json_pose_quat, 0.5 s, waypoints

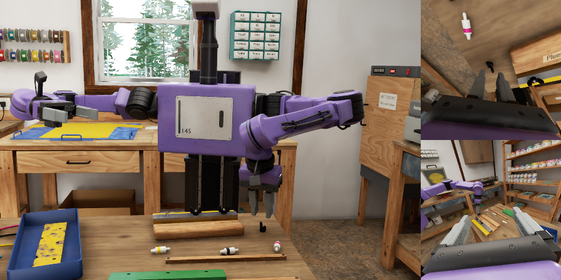R 482 -266 274, 32 95 -7, 95 -31 5, 94. L 486 220 56, -22 7 -97, -27 -96 -1, 27. Camera 1385 232 413, -97 -16 -20, -17 99 2
{"right": {"position": [0.482, -0.266, 0.274], "rotation": [0.385, -0.583, -0.442, -0.563], "gripper": 0.094}, "left": {"position": [0.486, 0.220, 0.056], "rotation": [0.022, -0.984, 0.133, 0.116], "gripper": 0.027}}

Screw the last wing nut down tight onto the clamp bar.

{"right": {"position": [0.481, -0.267, 0.274]}, "left": {"position": [0.487, 0.226, 0.063], "rotation": [0.000, -0.980, -0.201, 0.003]}}
